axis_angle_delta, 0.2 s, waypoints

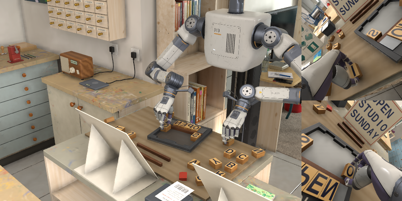R 470 -85 48, 2 1 -100, 98 18 2, 26, tips 15 19 124, 15 76 125, 7 45 63, -10 42 56, -22 41 51. L 366 205 37, 0 0 -100, -100 1 0, 27, tips 15 -18 124, 15 -75 126, 7 -44 74, -10 -40 66, -22 -39 59. Base. Camera 1596 930 825, -65 -65 -39, -70 72 -2

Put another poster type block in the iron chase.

right position: 0.0 0.0 0.4; gripper: 3.1; thumb: 0.0 -0.4 0.0; index: 0.0 0.2 0.0; middle: 0.0 0.0 0.0; ring: 0.0 -0.1 0.0; little: 0.1 -0.1 0.1
left position: 0.1 -0.1 0.5; gripper: 1.0; thumb: 0.1 -1.6 -0.3; index: 0.2 1.5 -0.3; middle: 0.0 0.0 -0.3; ring: 0.0 0.0 -0.3; little: 0.1 0.0 -0.2
base: 0.0 0.0 0.0
